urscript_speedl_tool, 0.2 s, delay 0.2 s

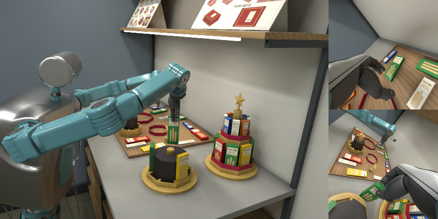R 51 340 912, 0 100 0, 15 0 99, 11, tips 16 33 125, 21 59 126, 4 59 126. L -35 471 1517, 7 100 0, 27 -2 -96, 61, tips 15 -9 124, 21 -85 126, 4 -85 125. Base. Camera 568, 1 32 95, 100 -3 0

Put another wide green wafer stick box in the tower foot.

speedl(in_tool([0.000, 0.000, 0.000, 0.00, 0.00, 0.00]), a=5) # right
rq_move(255) # right
set_thumb([-0.006, 0.000, -0.005]) # right
set_index([0.000, 0.000, 0.000]) # right
set_middle([0.000, 0.000, 0.000]) # right
speedl(in_tool([0.040, -0.098, 0.046, 0.10, 0.18, -0.63]), a=5) # left
rq_move(91) # left
set_thumb([0.000, 0.000, 0.000]) # left
set_index([0.000, 0.000, 0.000]) # left
set_middle([0.000, 0.000, 0.000]) # left
set_base([0.000, 0.000, 0.00])
